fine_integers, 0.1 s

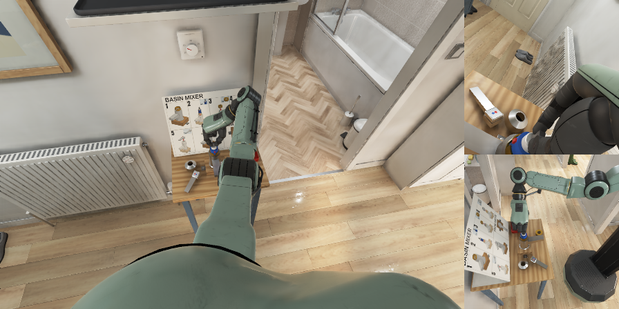R 670 -268 1031, 4 7 -100, 45 89 8, 0, tips 19 45 148, 22 68 150, 8 54 76, -13 51 67. Camera 95 -37 1758, 53 -30 -80, -49 -87 0
66993,-26775,103137,7224,30309,1183,0,1899,4538,14827,2173,6756,14986,847,5440,7555,-1341,5148,6724

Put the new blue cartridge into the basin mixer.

67015,-26798,103022,7331,30196,1143,0,2354,7479,13575,2760,3837,13610,844,5349,7605,-1336,5064,6778
